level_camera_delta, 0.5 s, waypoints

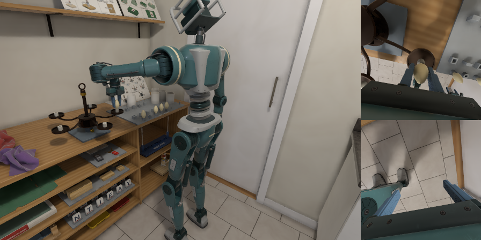R 278 940 1366, 0 100 0, 67 0 74, 110. L -406 457 1238, 0 100 -1, 60 1 80, 33. Base. Camera 1421, 2 41 91, 100 -5 0

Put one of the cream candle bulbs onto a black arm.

R500500500500500500500 L498502500502512499515 B500500500
